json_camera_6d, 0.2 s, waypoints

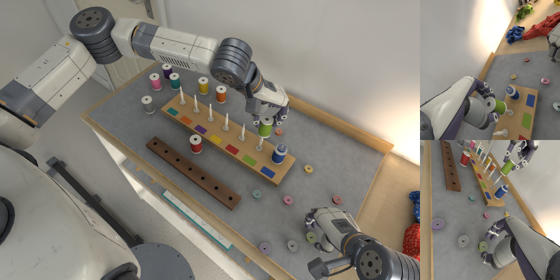R 260 234 596, 2 57 82, -10 -82 57, 32, tips 15 23 124, 23 71 125, 7 70 125, -10 40 66, -22 39 60. L 152 -49 644, 2 57 82, -98 17 -9, 29, tips 15 -23 124, 24 -66 126, 6 -67 125, -10 -43 56, -22 -42 51. Camera 672, -2 -57 -82
{"right": {"position": [0.260, 0.234, 0.596], "rotation": [-0.994, 0.095, -0.045, -0.104, -0.817, 0.568], "gripper": 0.032, "thumb": [0.015, 0.023, 0.124], "index": [0.023, 0.071, 0.125], "middle": [0.007, 0.070, 0.125], "ring": [-0.010, 0.040, 0.066], "little": [-0.022, 0.039, 0.060]}, "left": {"position": [0.152, -0.049, 0.644], "rotation": [0.190, 0.803, -0.565, -0.982, 0.166, -0.094], "gripper": 0.029, "thumb": [0.015, -0.023, 0.124], "index": [0.024, -0.066, 0.126], "middle": [0.006, -0.067, 0.125], "ring": [-0.010, -0.043, 0.056], "little": [-0.022, -0.042, 0.051]}}

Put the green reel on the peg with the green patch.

{"right": {"position": [0.260, 0.236, 0.598], "rotation": [-0.994, 0.095, -0.045, -0.104, -0.817, 0.568], "gripper": 0.033, "thumb": [0.015, 0.023, 0.124], "index": [0.023, 0.071, 0.125], "middle": [0.007, 0.070, 0.125], "ring": [-0.010, 0.040, 0.066], "little": [-0.022, 0.039, 0.060]}, "left": {"position": [0.152, -0.048, 0.645], "rotation": [0.190, 0.815, -0.547, -0.982, 0.168, -0.091], "gripper": 0.013, "thumb": [0.016, -0.032, 0.123], "index": [0.023, -0.061, 0.124], "middle": [0.006, -0.062, 0.123], "ring": [-0.011, -0.042, 0.056], "little": [-0.022, -0.042, 0.051]}}
